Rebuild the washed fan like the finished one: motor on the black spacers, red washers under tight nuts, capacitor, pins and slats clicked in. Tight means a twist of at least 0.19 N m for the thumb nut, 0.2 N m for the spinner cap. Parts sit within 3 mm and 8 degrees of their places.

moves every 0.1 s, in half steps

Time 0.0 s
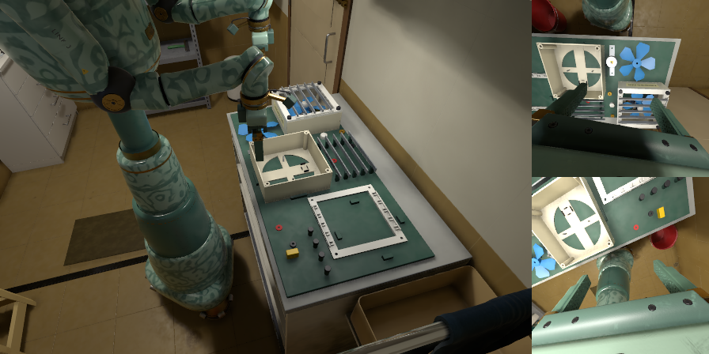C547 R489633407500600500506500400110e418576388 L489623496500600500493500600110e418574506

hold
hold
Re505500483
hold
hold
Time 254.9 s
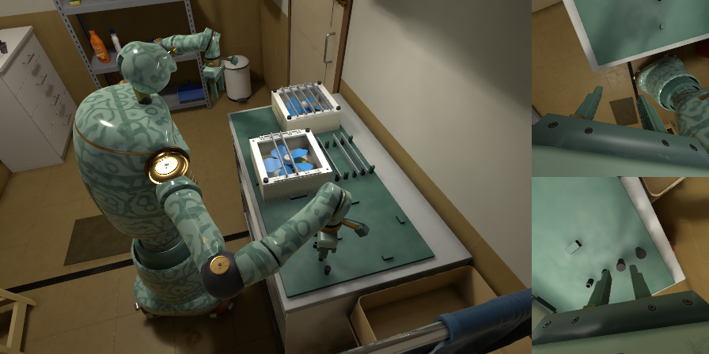C547 R531693359500600501485501401033e471642319 L442668533501600500475500403060e383635569

R498540498
R498538498500502500500
R498524498
hold
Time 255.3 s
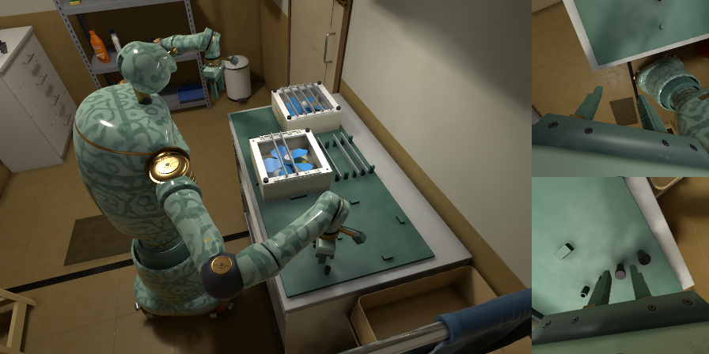C547 R531699359500600501484501401033e471642319 L442668533501600500475500403060e383635569

hold
R500498500502500500468
hold
R500498500500500500500
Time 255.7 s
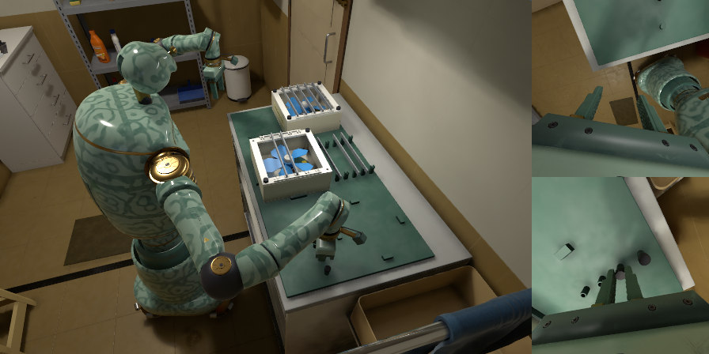C547 R531699359500600501484501401017e471642319 L442668533501600500475500403060e383635569

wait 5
R498500500
hold
R498500500
hold
hold
R500482500
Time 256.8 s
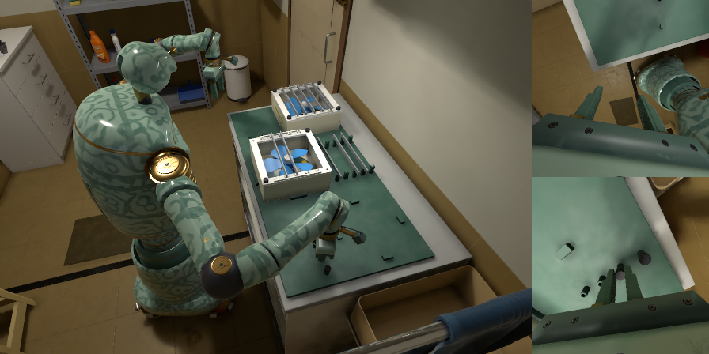C547 R531699359500600501485501401017e471642319 L442668533501600500475500403060e383635569

R500462500
R498438500
R501424504500498500500
R504430522500492500500
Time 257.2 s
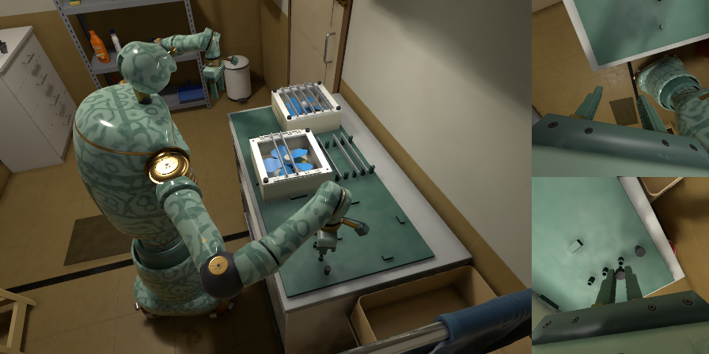C547 R531688359500600501485501401017e471641319 L442668533501600500475500403060e383635569

R508444547500486500500
R514450583500478500500
R519452608500472500500e575476556
R520458624500468500500
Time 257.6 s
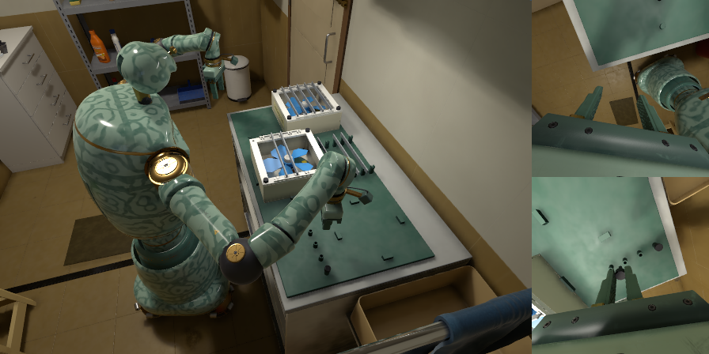C547 R534677375500600501500501400017e482638327 L442668533501600500475500403060e383635569

R520460628500468500500
R521468630500468500500
R521472630502468500500
R521478632502468500500
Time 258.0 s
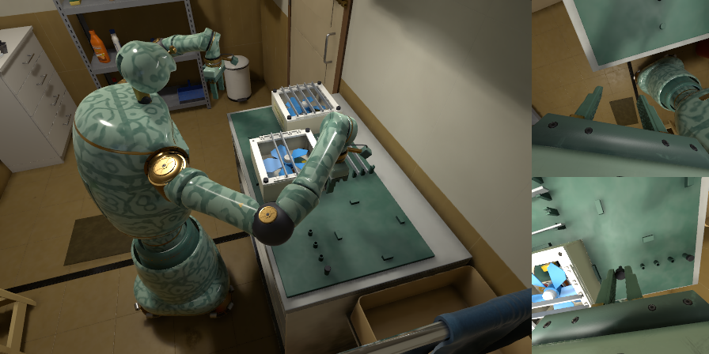C547 R539669402499600501523501403017e498633346 L442668533501600500475500403060e383635569

R520482628502470500500
R518494613502472500500
R514506591502478498500
R510518555502486498500
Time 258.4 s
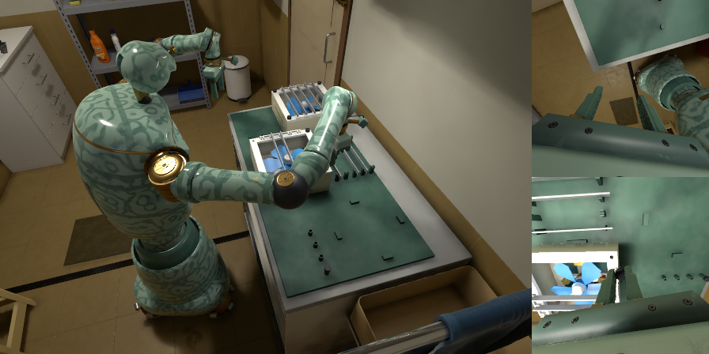C547 R543668426499600501542501409017e506630366 L442668533501600500475500403060e383635569

R504524524502492498500
R501518504
R500506498500500500500
hold
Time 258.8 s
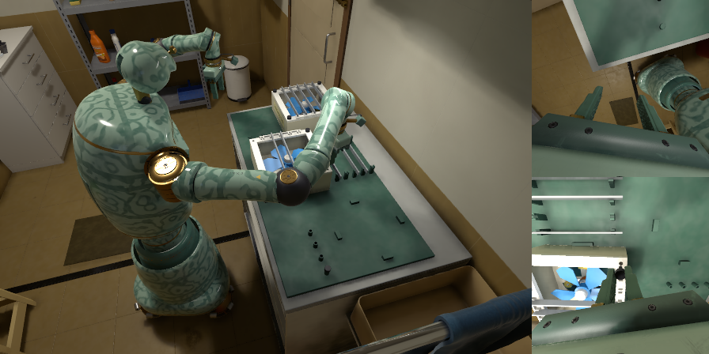C547 R543671429500600501545501411017e507632369 L442668533501600500475500403060e383635569

hold
R500508500
R500516500
R500518500
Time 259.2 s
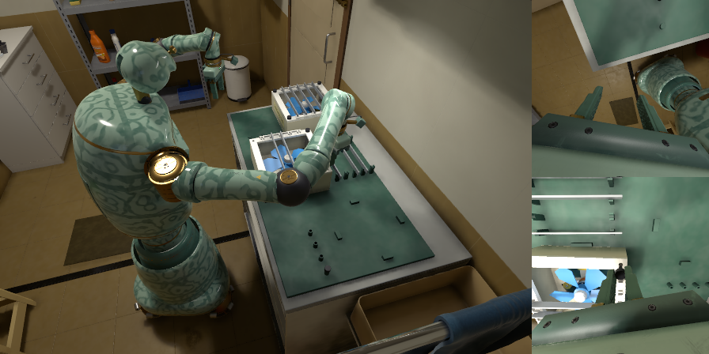C547 R544673429500600500545501411017e507633369 L442668533501600500475500403060e383635569

R500516500
R500516498
R500516498
R500514498
